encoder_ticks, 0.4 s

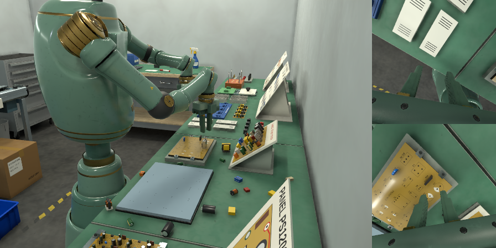R joints 45 -7 -53 74 75 -130 -25, 440 44 880, 1 0 -100, 80 60 0, 25. L joints 45 60 -60 119 95 -106 86, 372 290 907, 1 0 -100, 0 -100 0, 44. Torso joints 388. Base. Camera 297 -1138 1306, 5 95 -32, 100 -5 0
2560,1968,1449,2887,2899,566,1763,25,2555,2735,1365,3397,3134,847,3024,44,388,0,0,2048

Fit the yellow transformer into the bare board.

2553,1955,1541,2844,2838,565,2201,25,2555,2735,1365,3397,3134,847,3024,44,388,0,0,2048
